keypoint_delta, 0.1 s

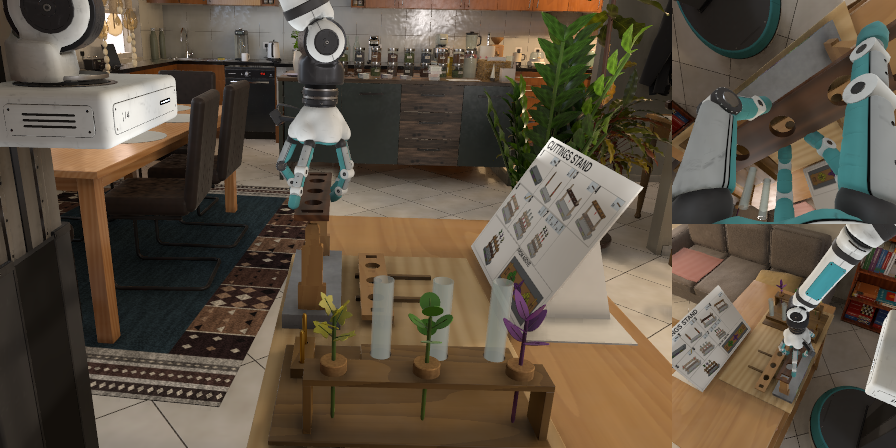R -27 269 978, -2 100 0, 100 2 -1, 53, tips 0 -36 146, 103 -35 137, 19 28 146, -19 28 146, -101 -34 138. Base. Camera 475, 1 32 95, 100 -2 0

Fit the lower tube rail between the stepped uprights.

R501512499515500499486500500t500526487i496502503m497479492r503477491l505504504 B500500500
